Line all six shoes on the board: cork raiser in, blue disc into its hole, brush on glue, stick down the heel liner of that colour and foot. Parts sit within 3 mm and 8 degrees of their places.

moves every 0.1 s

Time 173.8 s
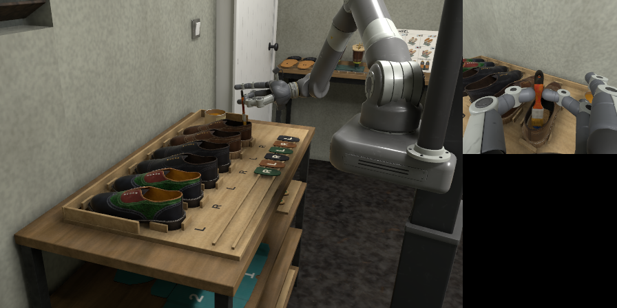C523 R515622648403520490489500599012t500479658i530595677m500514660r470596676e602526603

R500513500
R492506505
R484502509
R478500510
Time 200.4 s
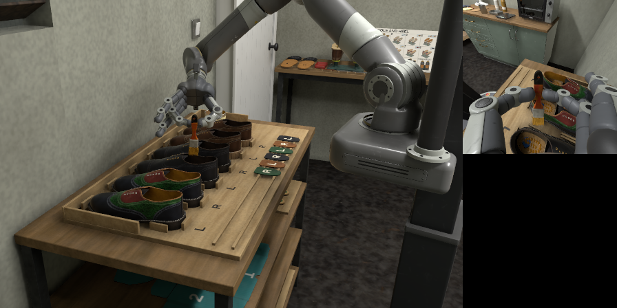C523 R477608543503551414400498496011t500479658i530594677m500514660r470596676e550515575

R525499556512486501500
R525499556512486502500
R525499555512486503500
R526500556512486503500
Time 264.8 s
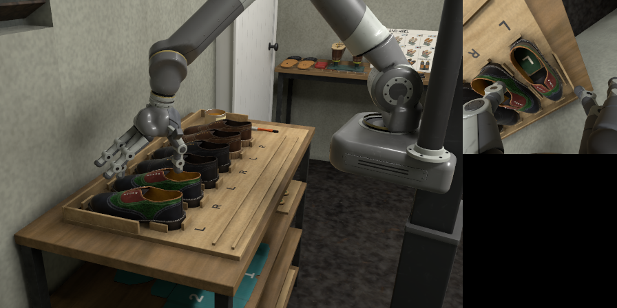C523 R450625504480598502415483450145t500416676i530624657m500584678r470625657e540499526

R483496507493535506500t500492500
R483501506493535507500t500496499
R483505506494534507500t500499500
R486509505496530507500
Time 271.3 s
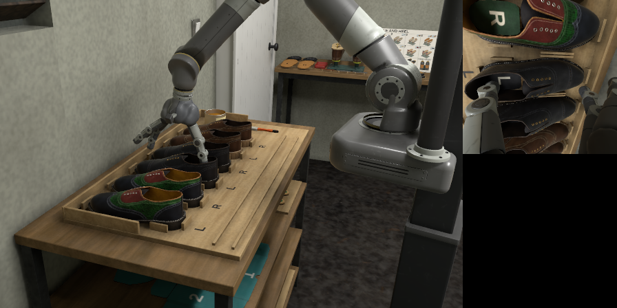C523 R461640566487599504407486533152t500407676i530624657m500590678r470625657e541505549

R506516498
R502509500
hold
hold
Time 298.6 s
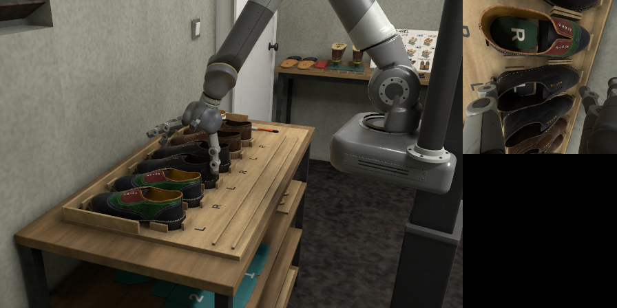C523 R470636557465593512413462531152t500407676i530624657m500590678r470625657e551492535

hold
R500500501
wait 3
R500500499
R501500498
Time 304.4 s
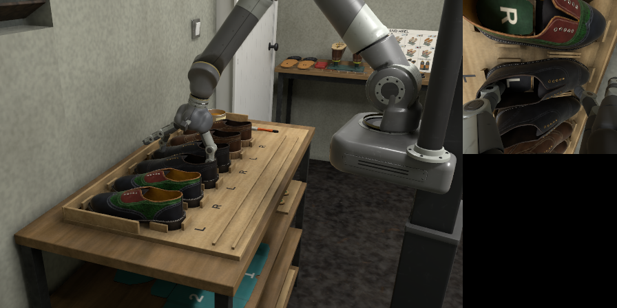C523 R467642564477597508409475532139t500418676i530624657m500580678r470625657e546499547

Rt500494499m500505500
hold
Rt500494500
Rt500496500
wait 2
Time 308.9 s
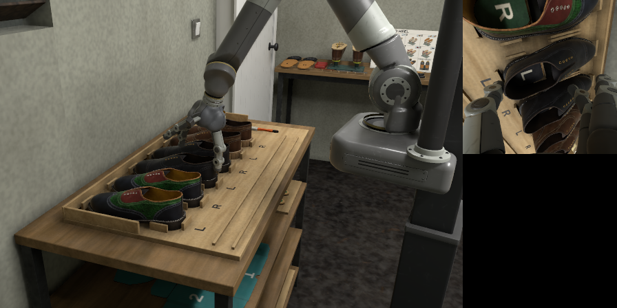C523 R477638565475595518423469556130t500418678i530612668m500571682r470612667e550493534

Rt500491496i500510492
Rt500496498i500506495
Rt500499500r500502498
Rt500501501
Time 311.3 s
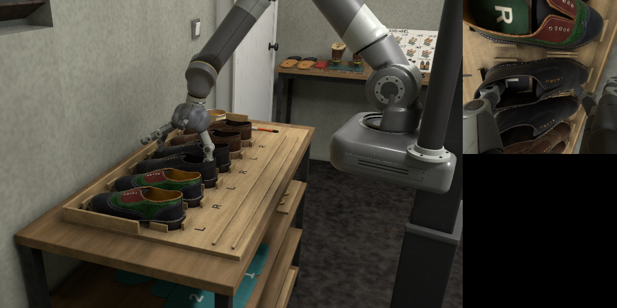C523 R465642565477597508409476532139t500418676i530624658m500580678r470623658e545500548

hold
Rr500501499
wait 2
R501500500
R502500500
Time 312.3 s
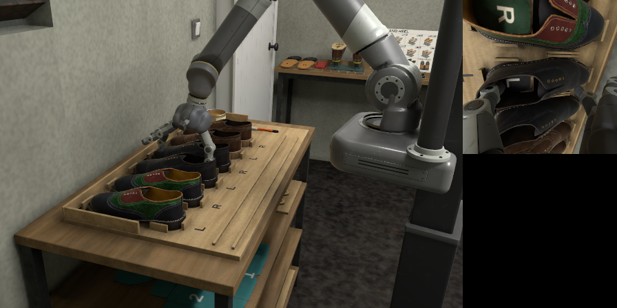C523 R466642565477597508409475532139t500418676i530624658m500580678r470625657e546500548

R502500499
Rt500499500
R501500500
R501500500
hold
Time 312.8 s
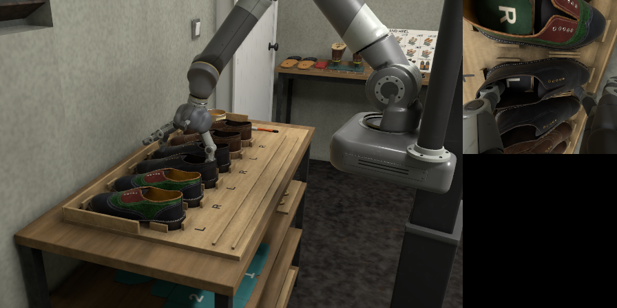C523 R467642565477597508408476532140t500417676i530624658m500580678r470625657e546500547

hold
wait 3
R499500501
R497500501
R498500501
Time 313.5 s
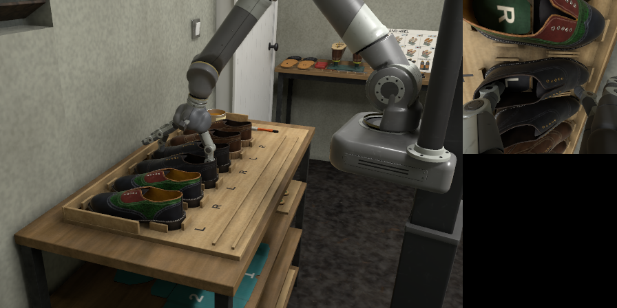C523 R466642565477597508409476532140t500417676i530624658m500580678r470625657e546500548

R500500500
R502500499
R502499499
R502500500
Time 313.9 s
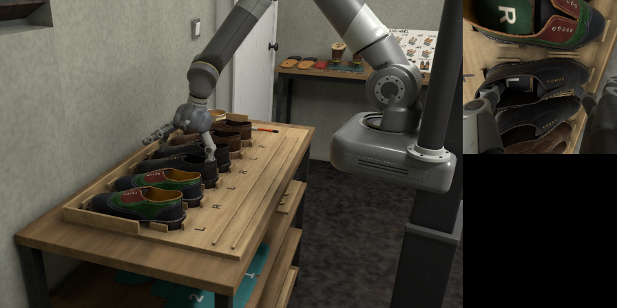C523 R467642565477597508409476532140t500417676i530624658m500580678r470625657e546500547

R501500500
R501500500
hold
hold
R501500500
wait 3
R498499501
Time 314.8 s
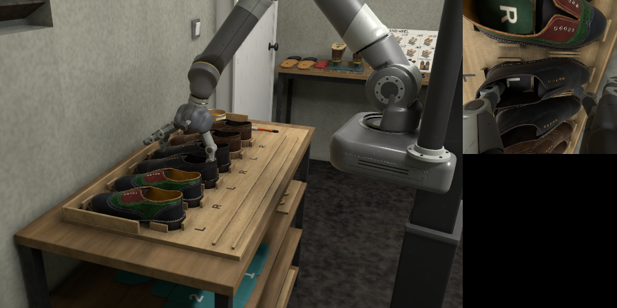C523 R467642565477597508409476532140t500417676i530623658m500580678r470625657e546499547

R496499501
hold
R501500500
R502500499
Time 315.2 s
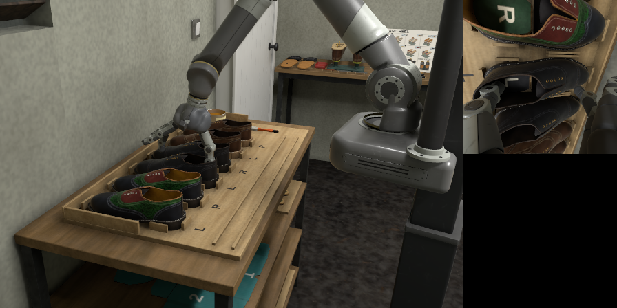C523 R466642565477597508409476532140t500417676i530623658m500580678r470625657e546500548

R502500499
hold
R501500500
R502500500
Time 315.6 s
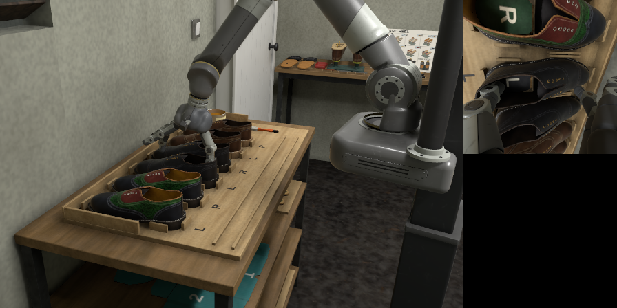C523 R467642565477597508409476532140t500417676i530623658m500580678r470625657e546499547

hold
hold
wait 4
R496500500
R491499501
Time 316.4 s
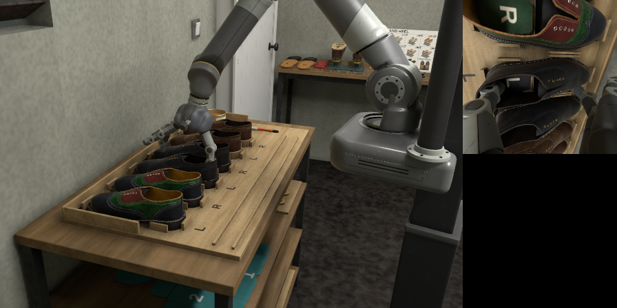C523 R467642565477597508409476532140t500417676i530623658m500580678r470625657e546500547

R489500502
R490502503
R493503503
R496503502
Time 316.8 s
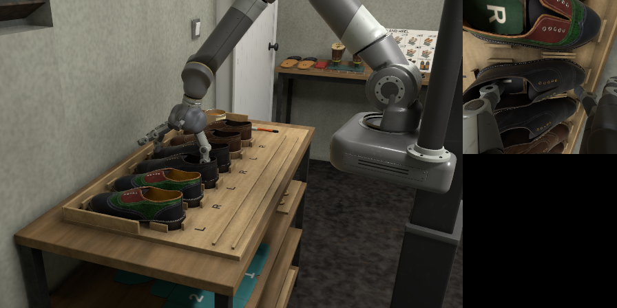C523 R462643566477597508408476532140t500417676i530623658m500580678r470625657e543502548

hold
hold
hold
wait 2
R500502500
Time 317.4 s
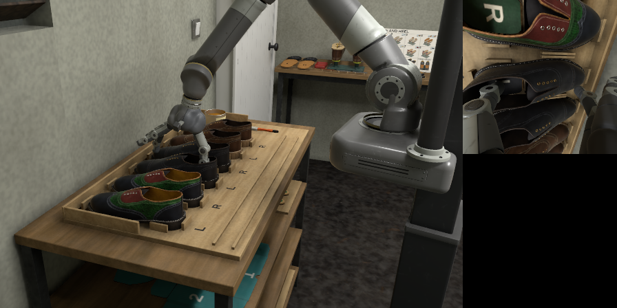C523 R462643566477597508409476532140t500417676i530623658m500580678r470625657e543502548

R500503500
R499503500
R498503500
hold
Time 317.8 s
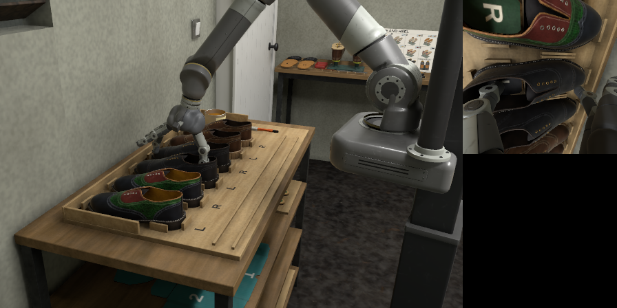C523 R462643566478597508408476532141t500416676i530623658m500580678r470625657e542503549

Rt500501500
R500502500
hold
Rt500502500
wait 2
Rt500502501
hold
R498501501
hold
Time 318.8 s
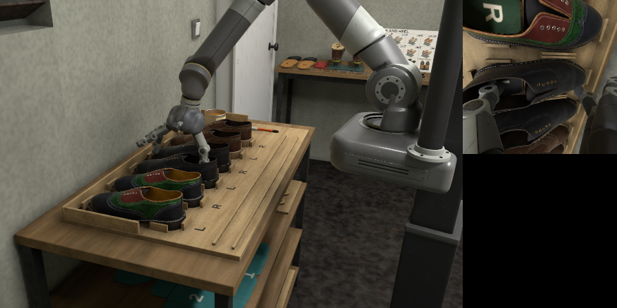C523 R462644566478597508408477532141t500416675i530623658m500580678r470625657e542503549

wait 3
Rt500503501
R498501500
hold
hold
R500502501t500502501
hold
hold
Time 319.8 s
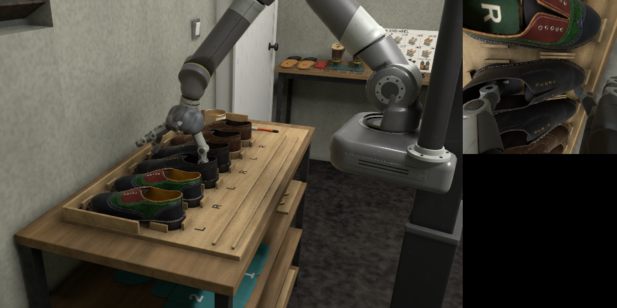C523 R461643566478597508408477532139t500418676i530623658m500580678r470625657e542503549

hold
hold
R500502501
hold
R501502501t500501501
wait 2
R500502502
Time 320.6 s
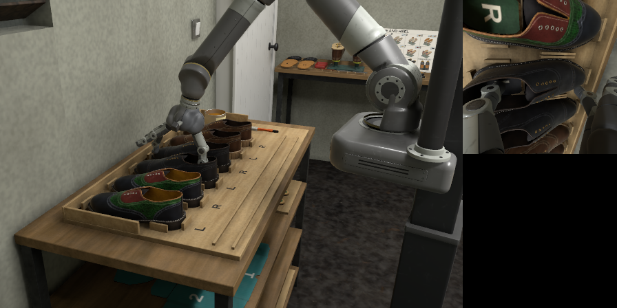C523 R461643566478597508408477533138t500419677i530623658m500580678r470625657e542503549

Rt500499499
hold
R500502500
hold
hold
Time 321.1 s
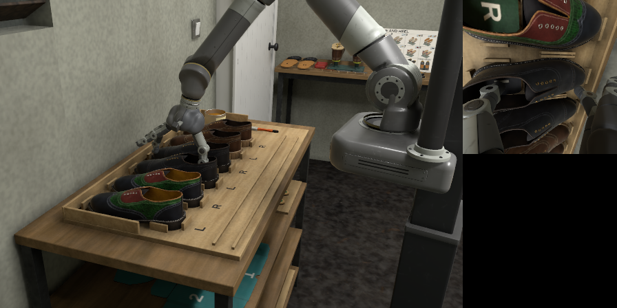C523 R461643566478597508408477533139t500418676i530623658m500580678r470625657e542503549

R499491500
R498479501t500495500m500504500
R497470502t500493501m500510500
R498469504
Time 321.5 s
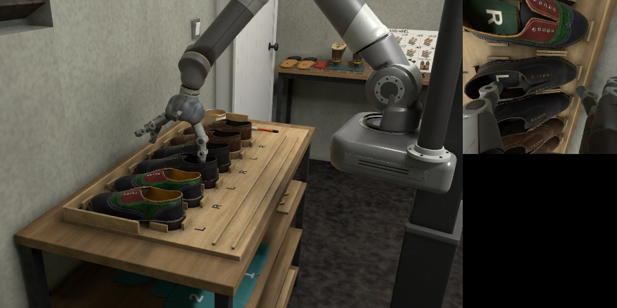C523 R461634567477597508409476532152t500412676i530623658m500588678r470625657e546500548

R500476507t500493500
R502483511500500501500
R506487520501500502500
R510490530501500503500
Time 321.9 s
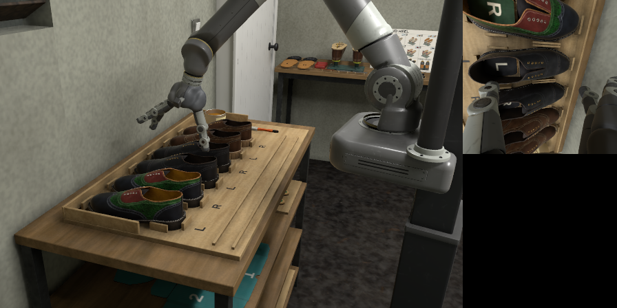C523 R462627574475596509409473532152t500407676i530623658m500590678r470625657e552496549

R509494529500500503500
R507498525500500502500
R508501525501500502500
R509501528501500503500
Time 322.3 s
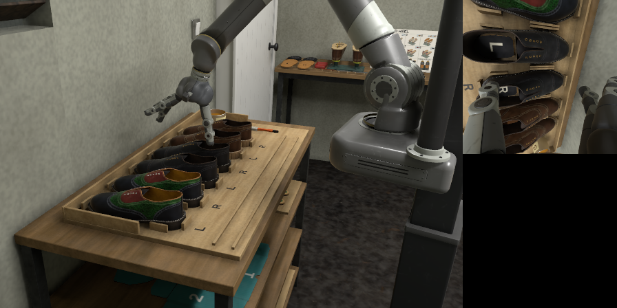C523 R466626586471595510410470531152t500407676i530623658m500590678r470625657e556495554

R509503529501500503500
R508506526501500503500
R505513517
R503520510
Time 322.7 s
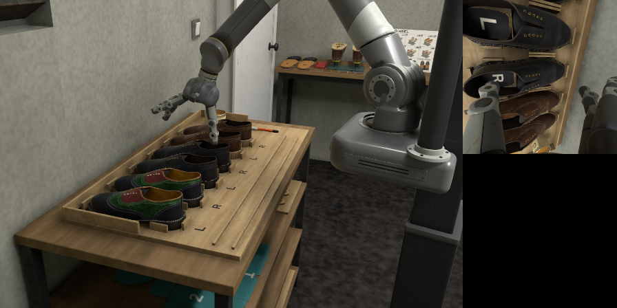C523 R469630595468594511411466531152t500407676i530623658m500590678r470625657e559497561

R502526505
R501527501
R500521499
R500513500
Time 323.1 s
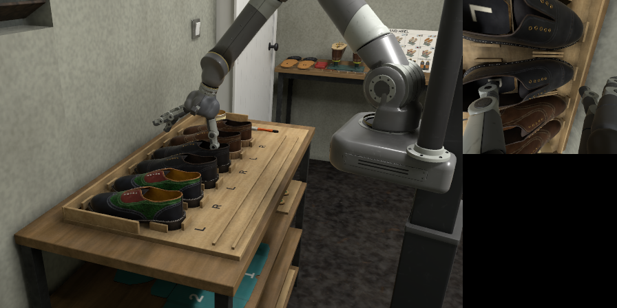C523 R469640596468594511411466531152t500407676i530623658m500590678r470625657e554502564

R499507500
R499506500
Rt500501500
hold
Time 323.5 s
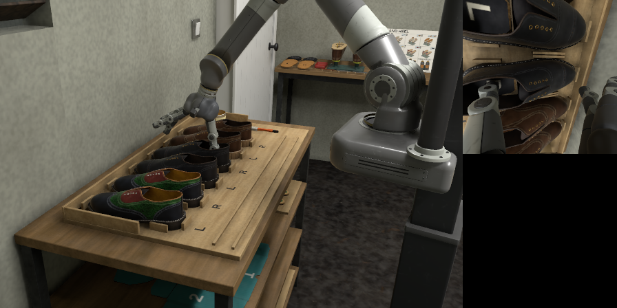C523 R469641596469595511411467531152t500406676i530623658m500590678r470625657e553503564

hold
R500503500501501502500t500502500
hold
hold
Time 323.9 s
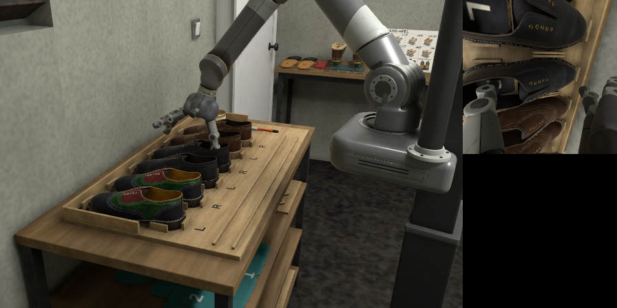C523 R469641596469595511411467531152t500406675i530623658m500590678r470625657e552503564

R500503500500500502500t500502501
Rt500503502
hold
R500501500
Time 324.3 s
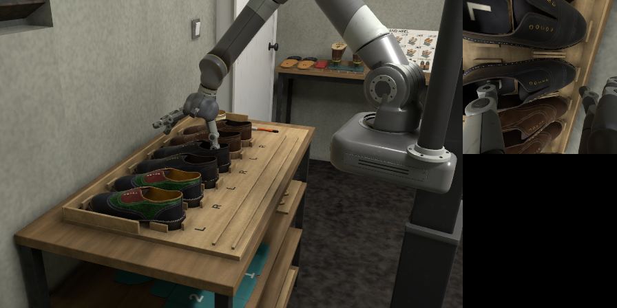C523 R469641596470595511411468531152t500407676i530623658m500590678r470625657e553503564

R500491500
R501479501
R503469504t500501500
R504467508t500499499
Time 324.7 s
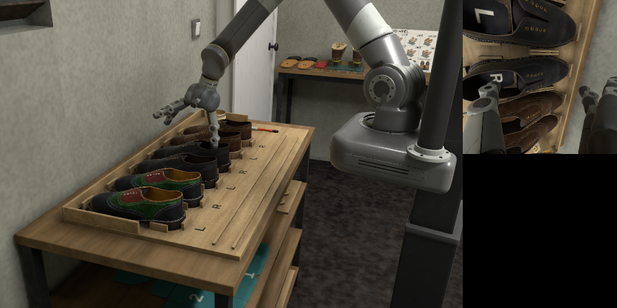C523 R470631597468594511411466531152t500409677i530623658m500590678r470625657e557499562

R504474511
R504483513
R506487520t500499500
R509488527
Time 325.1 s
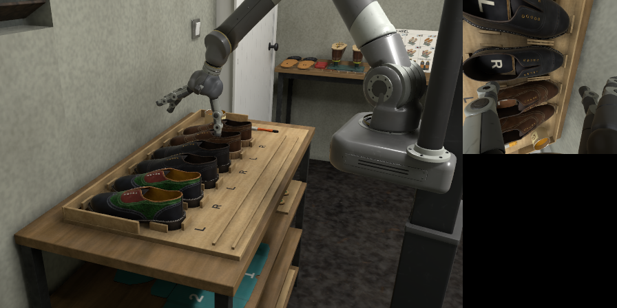C523 R472624605468594511411466531152t500407676i530623658m500590678r470625657e563496563

R509492526
R508498523e509505514
R508503524
R510505528
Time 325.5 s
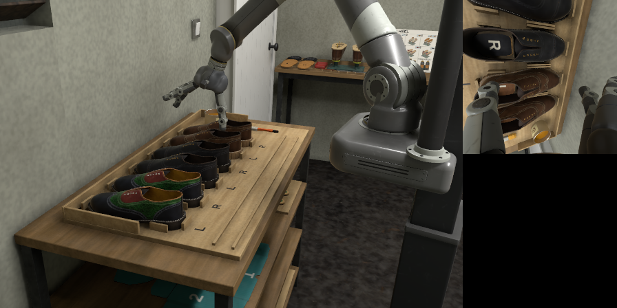C523 R476623616468594511411466531152t500407676i530623658m500590678r470625657e567498569

R508507525
R506511519
R505518515
R505525512
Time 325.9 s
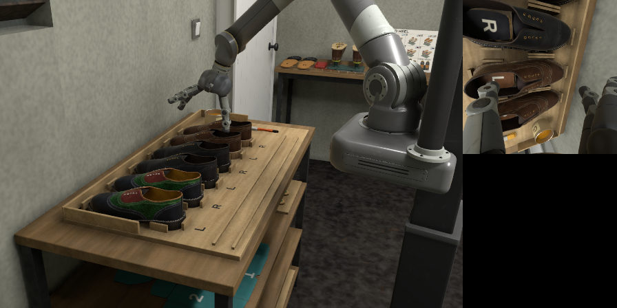C523 R479629624468594511411466531152t500407676i530623658m500590678r470625657e568503576

R503529508
R501528503
R500520500
R500512499
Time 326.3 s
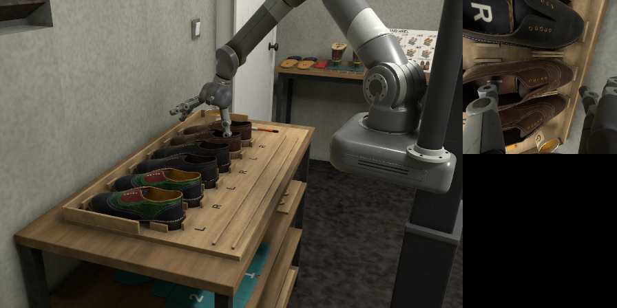C523 R479640626468594511411466531152t500407676i530623658m500590678r470625657e565508580

R499507500
R499506500
hold
R500504500
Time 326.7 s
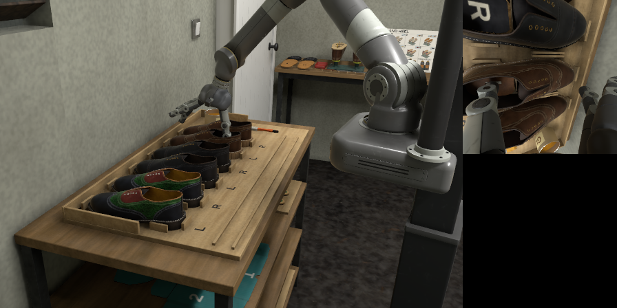C523 R479641626469594511411467531152t500406675i530623658m500590678r470625657e564509581

hold
hold
Rt500502501
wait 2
R501492499
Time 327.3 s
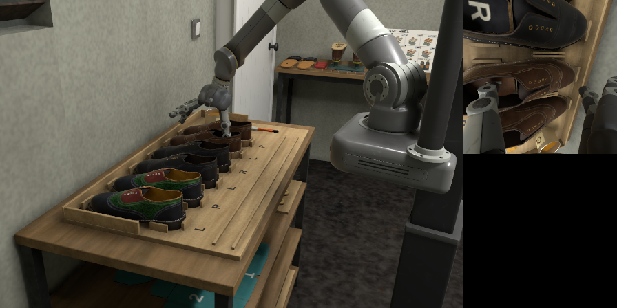C523 R479641625469595511411468531152t500407676i530623658m500590678r470625657e563510580

R502479500
R503469504
R504467508t500499500
R503474511
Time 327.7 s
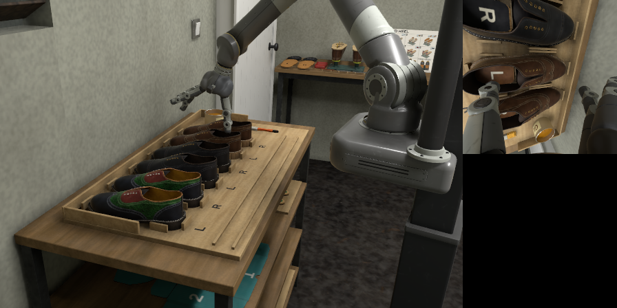C523 R480628628468594511411466531152t500407676i530623658m500590678r470625657e568504578

R504483513
R506486520
R509487527t500501500
R509493526
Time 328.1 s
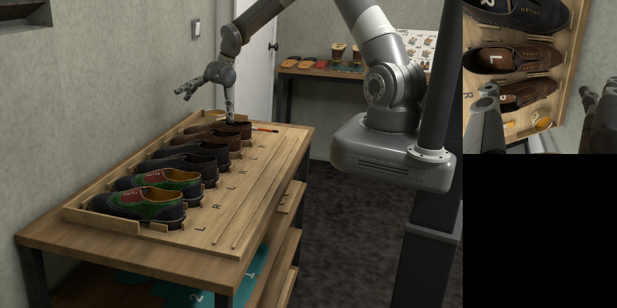C523 R484622637468594511411466531152t500407676i530623658m500590678r470625657e572504579

R508498522
R508502524
R510505528
R509508525
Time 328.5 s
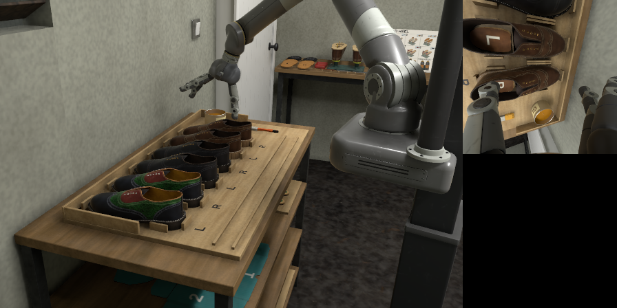C523 R488624648468594511411466531152t500408676i530623658m500590678r470625657e574508585

R507512519
R505518515
R504524513
R503529508
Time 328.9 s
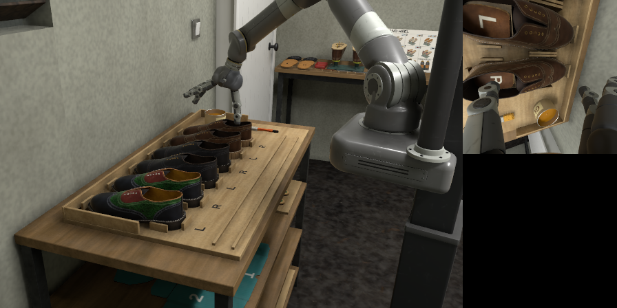C523 R490633655468594511411466531152t500408676i530623658m500590678r470625657e574514590

R501528503
R500520500
R500512499
R499508500
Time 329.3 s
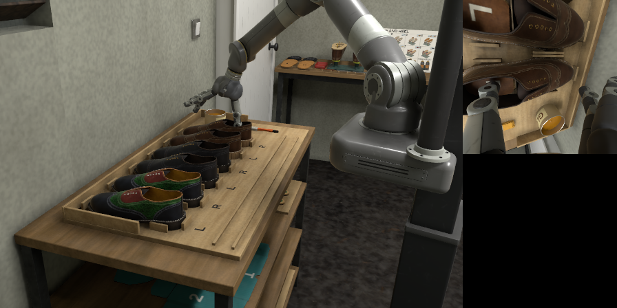C523 R490641655468594511411466531152t500408676i530623658m500590678r470625657e573519593

R499506500
R499505500
hold
hold
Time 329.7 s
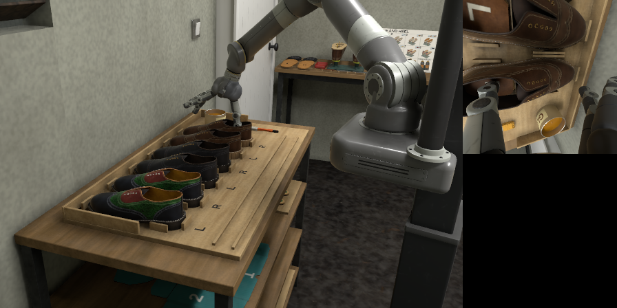C523 R489641655469595511411467531152t500407676i530623658m500590678r470625657e572520593

hold
hold
R501502500
R501501499
R502500499t500501500
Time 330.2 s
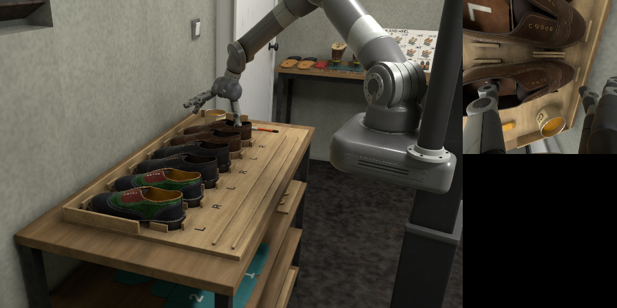C523 R489641655469594511411467531152t500407676i530623658m500590678r470625657e572520593

hold
R501501499
R501501499
hold
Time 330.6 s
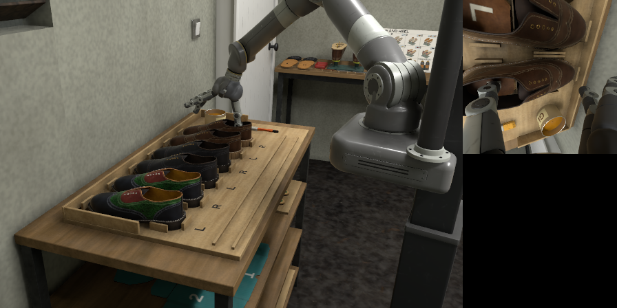C523 R490641655469594511411467531152t500409676i530623658m500590678r470625657e572519593

R501501499t500499500
hold
R500501498
Rt500498499
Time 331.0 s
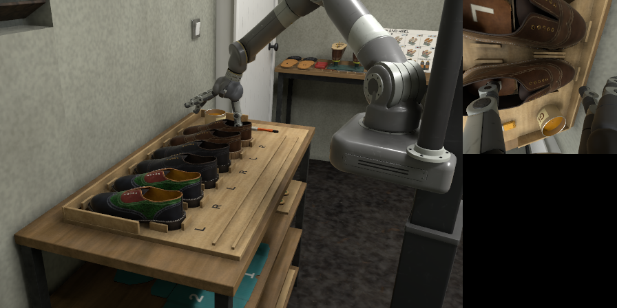C523 R490641654468594511411466531152t500408676i530623658m500590678r470625657e573519593

R500501499
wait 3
R500502499
R501503499
hold
R501503499
R501503498
hold
Rt500498499
R501503499
hold
R501503498
hold
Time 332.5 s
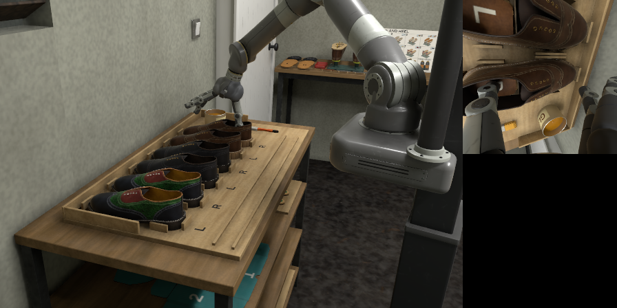C523 R491641654469594511411467531152t500407676i530623658m500590678r470625657e573519593

hold
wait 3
R501499499500500500500
R502497499499500498500
R502499500498500495500t500499500
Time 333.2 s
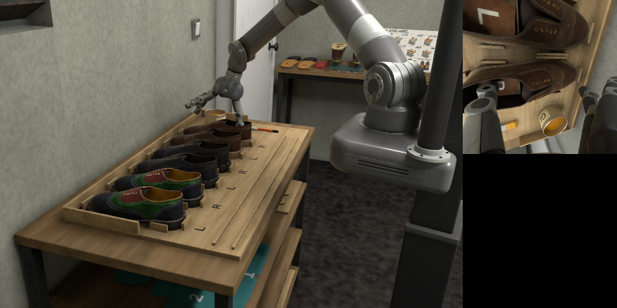C523 R491640653472595510410470531152t500406675i530623658m500590678r470625657e572518592

R502504501497500492500t500500501
R502507501497500491500t500501501
R502507500497500491500
R502506500498500493500
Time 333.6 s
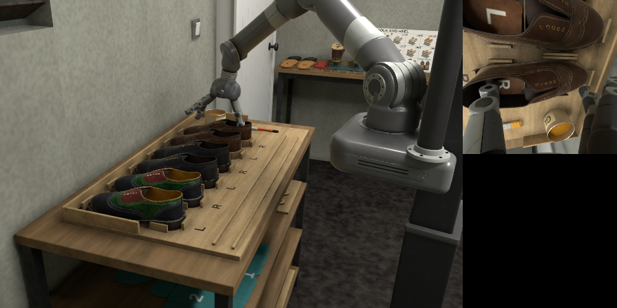C523 R492643653483598506407482532152t500407676i530623658m500590678r470625657e565522592

R502506500499500495500
R501505500
R500504500
R501503500
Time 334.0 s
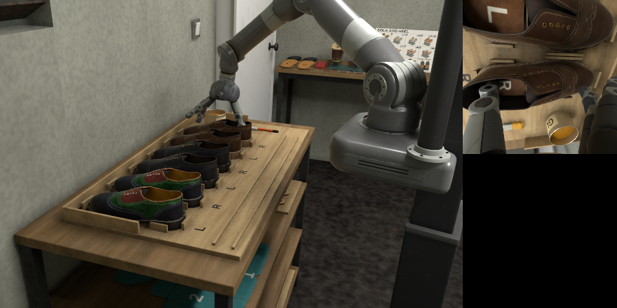C523 R493645653487599504406486533152t500407676i530623658m500590678r470625657e563525592

hold
R501501499
R501501499
R501501499t500500499
R501501499
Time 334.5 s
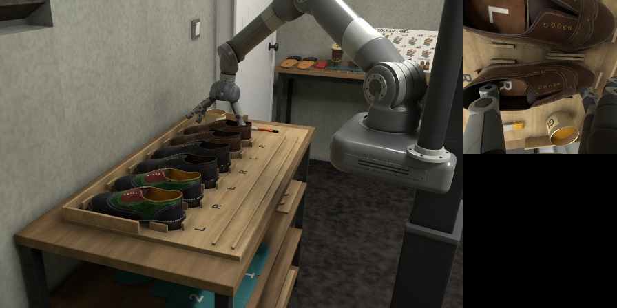C523 R493646653487599505406487533152t500408676i530623658m500590678r470625657e563525592

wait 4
Rt500499500
hold
hold
R501500499
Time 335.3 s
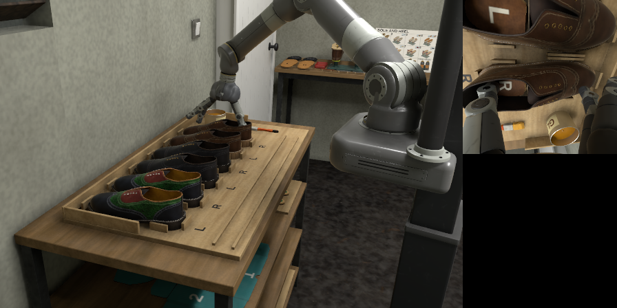C523 R494646653487599505406487532152t500407676i530623658m500590678r470625657e563524592

Re504500502
hold
R501501500
hold
hold
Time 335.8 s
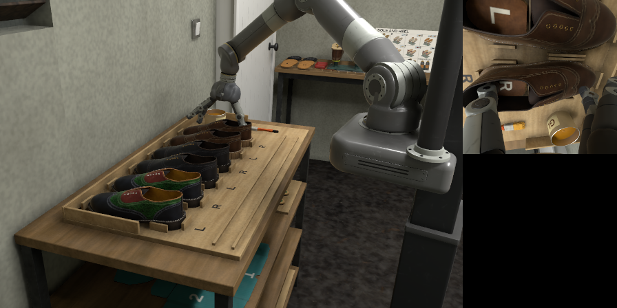C523 R494646653487599504406487533152t500407676i530623658m500590678r470625657e564524593

hold
R501501500
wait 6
R499501500
hold
R499501501
